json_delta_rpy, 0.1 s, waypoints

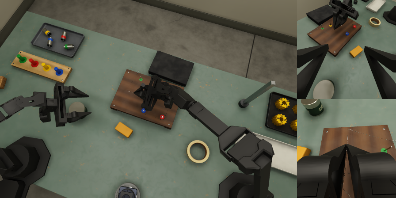R 417 38 90, 9 73 -67, 99 -15 -3, 0. L 295 195 217, 28 -76 -59, -91 -40 8, 66. Camera 109 -64 900, 34 5 -94, 16 -99 0

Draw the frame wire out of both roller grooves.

{"right": {"position": {"x": 16.3, "y": 5.8, "z": -10.1}, "rotation": {"roll": -1.2, "pitch": 0.1, "yaw": -4.3}, "grip": 0.00}, "left": {"position": {"x": -0.1, "y": 0.0, "z": -0.1}, "rotation": {"roll": -0.1, "pitch": 0.0, "yaw": 0.1}}}
